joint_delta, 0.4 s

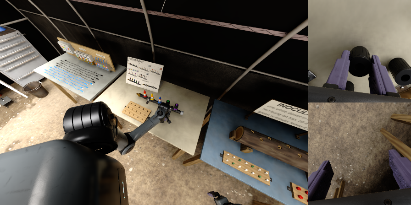R joints 7 -2 -10 92 -2 -99 12, 468 -163 925, 0 0 -100, 0 100 0, 94. L joints -1 0 26 91 20 -90 43, 370 439 862, 0 0 -100, -100 3 0, 34. Torso joints 597. Base. Head 73 55. Camera 181 69 1720, 16 55 -82, 96 -29 0

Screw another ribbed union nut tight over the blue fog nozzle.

L491600413599693349873495 B500500500
